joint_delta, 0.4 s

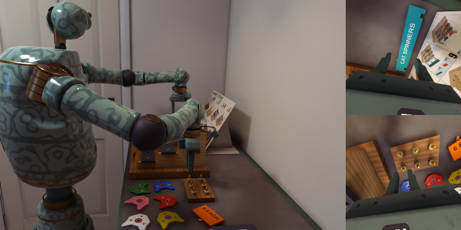R joints 71 37 -76 94 108 -111 99, 484 -185 85, 0 0 -100, -14 -99 0, 24. L joints 81 38 -69 58 113 -117 -38, 590 348 152, 0 0 -100, 100 -9 0, 63. Torso joints 395. Base. Camera 202 -1038 504, 24 94 -24, 97 -24 2

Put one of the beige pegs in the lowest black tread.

R492497500494489508492500 L500502500502501499501500 B500500500
